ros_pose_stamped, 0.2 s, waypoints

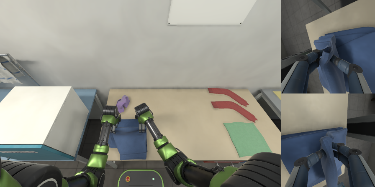R 437 -7 904, -43 -1 -90, -90 -2 43, 3, tips 0 -8 141, 12 12 146, -12 12 146. L 430 196 904, -41 14 -90, 86 -28 -43, 1, tips 0 8 141, 12 -10 145, -12 -10 145. Base. Head 0 52. Camera 109 1 1761, 62 0 -78, 0 -100 0
right_pose: {position: {x: 0.4372, y: -0.0075, z: 0.9044}, orientation: {x: 0.696, y: -0.683, z: -0.157, w: 0.158}}
right_gripper: {position: 0.0028}
right_thumb: {thumb_x: 0.0000, thumb_y: -0.0076, thumb_z: 0.1413}
right_index: {index_x: 0.0115, index_y: 0.0122, index_z: 0.1456}
right_middle: {middle_x: -0.0115, middle_y: 0.0124, middle_z: 0.1459}
left_pose: {position: {x: 0.4304, y: 0.1964, z: 0.9042}, orientation: {x: -0.791, y: -0.570, z: 0.130, w: 0.180}}
left_gripper: {position: 0.0008}
left_thumb: {thumb_x: 0.0000, thumb_y: 0.0080, thumb_z: 0.1412}
left_index: {index_x: 0.0115, index_y: -0.0098, index_z: 0.1448}
left_middle: {middle_x: -0.0115, middle_y: -0.0100, middle_z: 0.1447}
base: {forward: 0.0000, left: 0.0000, turn_left: 0.000}
head: {pan: 0.001, tilt: 0.900}

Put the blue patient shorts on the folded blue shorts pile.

right_pose: {position: {x: 0.4531, y: -0.0071, z: 0.8898}, orientation: {x: 0.695, y: -0.682, z: -0.160, w: 0.162}}
right_gripper: {position: 0.0000}
right_thumb: {thumb_x: 0.0000, thumb_y: 0.0117, thumb_z: 0.1303}
right_index: {index_x: 0.0115, index_y: -0.0069, index_z: 0.1362}
right_middle: {middle_x: -0.0115, middle_y: -0.0088, middle_z: 0.1356}
left_pose: {position: {x: 0.4462, y: 0.1968, z: 0.8895}, orientation: {x: -0.786, y: -0.573, z: 0.136, w: 0.188}}
left_gripper: {position: 0.0000}
left_thumb: {thumb_x: 0.0000, thumb_y: -0.0108, thumb_z: 0.1310}
left_index: {index_x: 0.0115, index_y: 0.0075, index_z: 0.1362}
left_middle: {middle_x: -0.0115, middle_y: 0.0082, middle_z: 0.1360}
base: {forward: 0.0000, left: 0.0001, turn_left: 0.000}
head: {pan: 0.004, tilt: 0.901}
